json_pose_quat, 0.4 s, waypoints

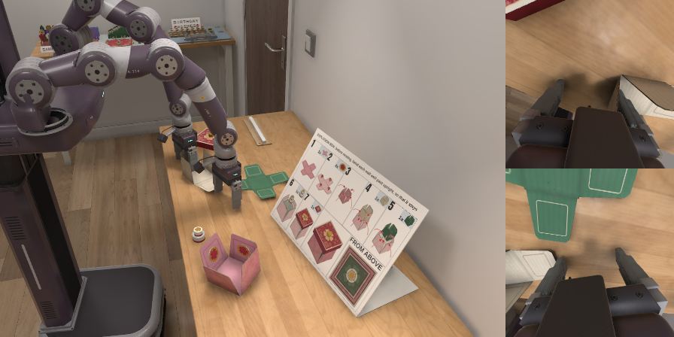R 518 -130 21, -1 0 -100, 50 -87 -1, 94. L 385 106 13, 0 0 -100, 49 -87 0, 93. Base. Camera 480 -1226 835, 9 83 -55, 99 -11 -1
{"right": {"position": [0.518, -0.130, 0.021], "rotation": [0.003, -0.966, -0.258, 0.005], "gripper": 0.094}, "left": {"position": [0.385, 0.106, 0.013], "rotation": [0.002, 0.967, 0.255, 0.001], "gripper": 0.093}, "base": [0.000, 0.000, 0.000]}

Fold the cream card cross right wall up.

{"right": {"position": [0.514, -0.122, 0.014], "rotation": [0.001, -0.966, -0.258, 0.004]}, "left": {"position": [0.384, 0.107, 0.010], "rotation": [0.000, 0.967, 0.255, 0.000], "gripper": 0.094}}
